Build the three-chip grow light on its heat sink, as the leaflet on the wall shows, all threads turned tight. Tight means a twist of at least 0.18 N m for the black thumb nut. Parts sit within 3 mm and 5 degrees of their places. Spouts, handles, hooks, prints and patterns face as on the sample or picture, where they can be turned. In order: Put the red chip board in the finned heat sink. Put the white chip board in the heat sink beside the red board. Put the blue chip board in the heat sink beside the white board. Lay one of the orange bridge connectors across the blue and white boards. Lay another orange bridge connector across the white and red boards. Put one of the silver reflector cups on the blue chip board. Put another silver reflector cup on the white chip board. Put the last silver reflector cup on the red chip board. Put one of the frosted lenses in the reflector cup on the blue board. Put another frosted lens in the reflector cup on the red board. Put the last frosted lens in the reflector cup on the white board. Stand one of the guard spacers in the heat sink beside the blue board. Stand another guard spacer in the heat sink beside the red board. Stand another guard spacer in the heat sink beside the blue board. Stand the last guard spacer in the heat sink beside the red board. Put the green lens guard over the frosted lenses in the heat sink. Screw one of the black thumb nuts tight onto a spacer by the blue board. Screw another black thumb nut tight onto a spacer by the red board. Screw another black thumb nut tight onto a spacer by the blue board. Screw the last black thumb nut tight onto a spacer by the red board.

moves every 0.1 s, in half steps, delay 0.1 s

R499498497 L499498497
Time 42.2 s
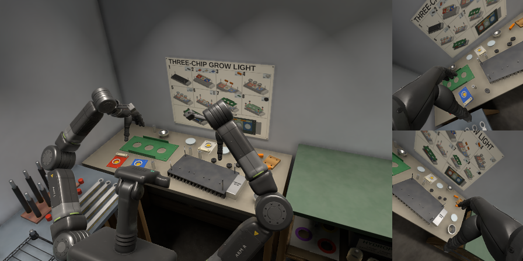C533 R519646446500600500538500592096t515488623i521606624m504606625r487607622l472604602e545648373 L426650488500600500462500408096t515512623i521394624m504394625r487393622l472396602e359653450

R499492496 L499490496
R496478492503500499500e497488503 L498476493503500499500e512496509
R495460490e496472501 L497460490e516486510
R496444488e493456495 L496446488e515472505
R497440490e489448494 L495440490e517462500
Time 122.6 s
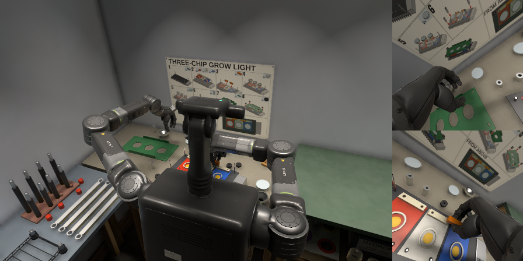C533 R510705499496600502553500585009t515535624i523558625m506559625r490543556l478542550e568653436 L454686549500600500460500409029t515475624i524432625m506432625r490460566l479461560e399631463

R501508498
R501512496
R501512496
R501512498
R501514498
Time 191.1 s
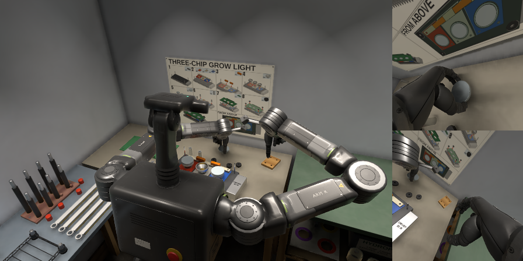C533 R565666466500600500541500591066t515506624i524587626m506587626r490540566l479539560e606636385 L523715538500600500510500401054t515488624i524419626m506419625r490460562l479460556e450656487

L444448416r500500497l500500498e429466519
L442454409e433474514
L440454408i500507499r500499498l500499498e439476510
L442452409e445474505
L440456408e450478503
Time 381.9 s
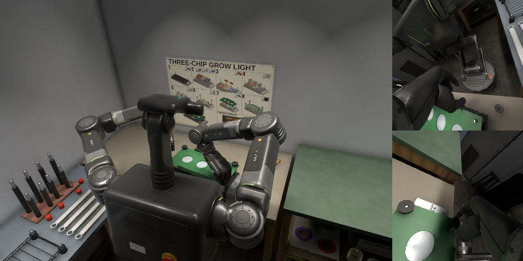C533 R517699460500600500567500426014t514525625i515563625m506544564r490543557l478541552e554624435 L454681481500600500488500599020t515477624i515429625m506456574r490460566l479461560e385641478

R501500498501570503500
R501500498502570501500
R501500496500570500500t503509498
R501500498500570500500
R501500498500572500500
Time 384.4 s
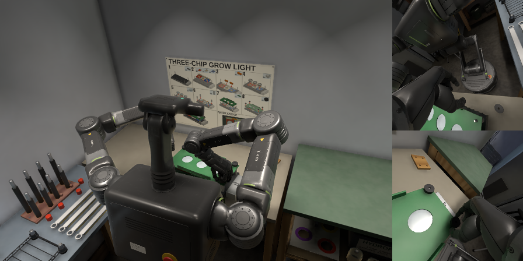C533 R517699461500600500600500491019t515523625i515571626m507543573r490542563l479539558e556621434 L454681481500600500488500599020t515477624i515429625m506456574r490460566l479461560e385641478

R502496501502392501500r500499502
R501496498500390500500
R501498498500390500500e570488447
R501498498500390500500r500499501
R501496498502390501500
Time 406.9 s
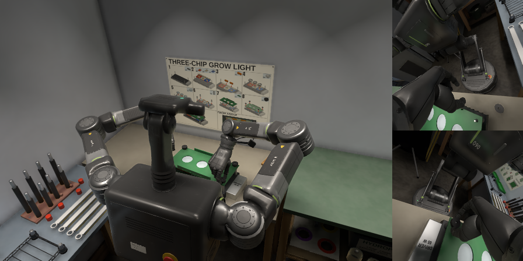C533 R516699460500600500436500423015t513526625i515566626m507544564r490542558l479541552e574627425 L454681481500600500488500599020t515477624i515429625m506456574r490460566l479461560e385641478

R501498498502394501500t501498500i500502500
R501498498502382501500t500497500i500503500
R501498498500380500500t500497500i500504500m500500502r500500502l500499502
R503498499500380500500t501499500m500501504r500500504l501497503e444488524
R503498497500380500500t501501500m500500506r500499503l500498505
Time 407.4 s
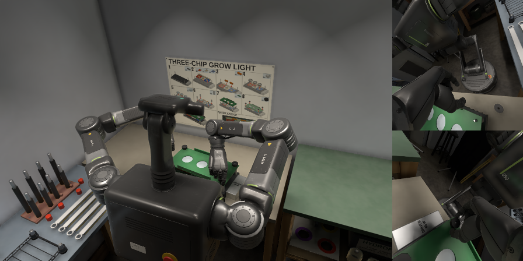C533 R517699460500600500510500401020t514522625i515569626m507544565r490542558l479541552e561628433 L454681481500600500488500599020t515477624i515429625m506456574r490460566l479461560e385641478

R503498497503382499500m500500506r500499502
R501500498500384500500m500500502r500500502l500500502
R502498501500382500500m500500502r500500502l501500502e491474495
R502498501500382500500m500500502
R501498498502382501500r500500502l500500502
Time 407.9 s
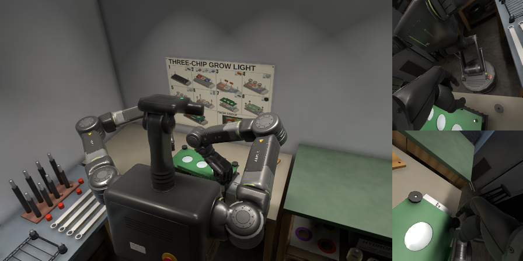C533 R517699461500600500590500457020t515523625i515571626m507545571r490541562l479539557e555623435 L454681481500600500488500599020t515477624i515429625m506456574r490460566l479461560e385641478

R501498498502384501500
R501498498500382500500t500502500i500497500m500499502r500499503e544474467
R501498498500382500500t500506500i500493500
R501498498500384500500t500506500
R501498498502412501500t500501499i500492499
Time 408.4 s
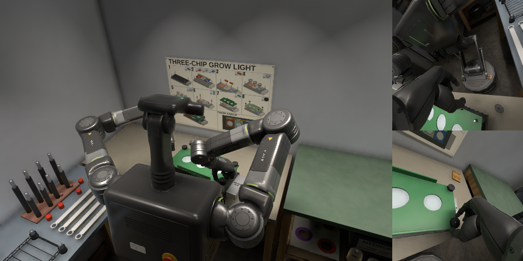C533 R517699461500600500584501555017t515524625i515569626m507543574r490541566l478539559e564617428 L454681481500600500488500599020t515477624i515429625m506456574r490460566l479461560e385641478

R501496498502454501500t500504499i501495499
Rt500508498i502491498m500500498r500500498l500501499
Rt500509498m500500497r500500497l501500497
Ri501491497m500500497l501501497
R501498498500510500500t500509498m500500497r500500497
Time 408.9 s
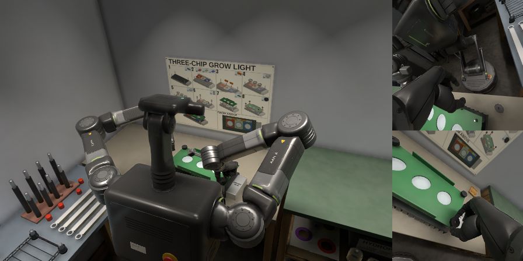C533 R517699461500600500555500583013t515527624i515565626m507543573r490540565l479539558e572617422 L454681481500600500488500599020t515477624i515429625m506456574r490460566l479461560e385641478

R501498498500538500500m500500497r500500497l500500498e471498521
R501498498500570500500i501491498m500500497l500500498
R501498498500586500500m500500497r500500497l500500498
R501498498500590500500
R501498498500590500500m500500497r499501498l500501498e452514532
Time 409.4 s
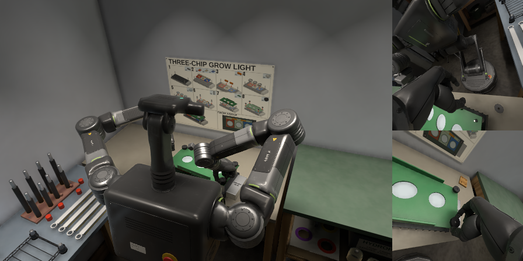C533 R517699461499600500583501555013t514527624i515565626m507544568r491540561l479540555e564618428 L454681481500600500488500599020t515477624i515429625m506456574r490460566l479461560e385641478

R503498497500590500500
R501498496498590499500
R501498496498582499500t503509499m499501499r500501499l500501499
R501498498500552500500
R501498498500522500500
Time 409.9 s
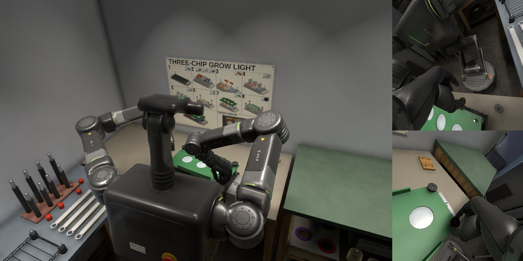C533 R517699461500600500599500483013t514526625i515565626m507544565r490541558l478541553e556622434 L454681481500600500488500599020t515477624i515429625m506456574r490460566l479461560e385641478

hold
hold
R503498499
hold
hold
R503498499
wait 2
R503498499500498500500t503506499i501494499
Rt501502500i500498500
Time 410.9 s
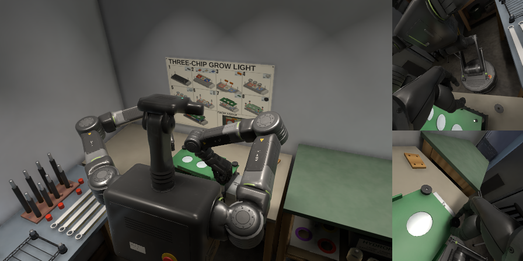C533 R517699461500600500597500474014t514526625i515565626m506544565r490542558l478541552e555623435 L454681481500600500488500599020t515477624i515429625m506456574r490460566l479461560e385641478

R503498499503498499500t500499500i500501500
R503498499503494499500t500499500i500501500
R503498499500476500500t500498500i500502500
R501498498500460500500t501498500i500503500
R501498498500468500500t501496499i500505499m500500502r500499502l500499501
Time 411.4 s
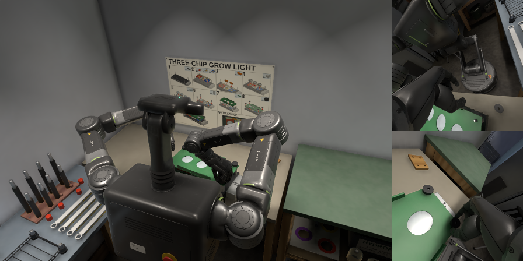C533 R517699461500600500598500481017t513524625i515566626m506544565r490542558l478541552e556622434 L454681481500600500488500599020t515477624i515429625m506456574r490460566l479461560e385641478

R501498496500486500500t501498499m500498504
Rt501500500i500502500m500499504r500497504l501497503
R501500498t501502500m500500506l501497503
Rt501504500i500498500m500501506r500500506l501499506
Rt500507500i500494500
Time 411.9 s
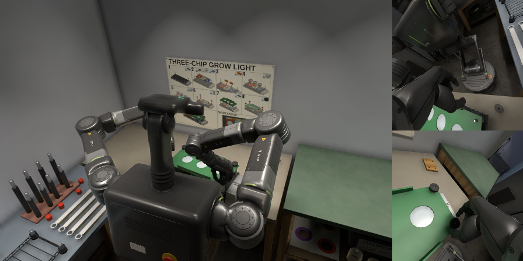C533 R517699461500600500600500495021t515522625i515571626m506543570r490539562l479538555e557621433 L454681481500600500488500599020t515477624i515429625m506456574r490460566l479461560e385641478

hold
Rt500501500i500494500m500500501
Ri500494500
Ri500496500
Rt501520495i502484495m500500499r500500499l500500499
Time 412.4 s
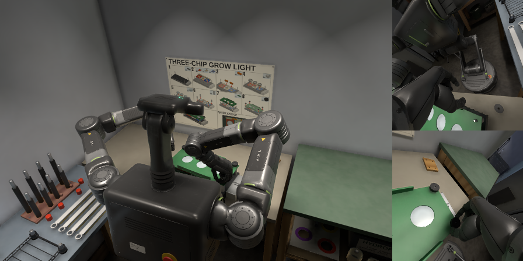C533 R517699461500600500600500495015t515524625i515565626m506544574r490540566l479539559e557621434 L454681481500600500488500599020t515477624i515429625m506456574r490460566l479461560e385641478

Rt504537486i506470486m500500497r500500497l500500498
R499498497500502500500t506547477i509461477l501500497
R501498498500518500500m500500497r500500497
R501496498500534500500i509460476m500500497r500500497l501501497
R503496499500544500500i509460477m500500497r500500497
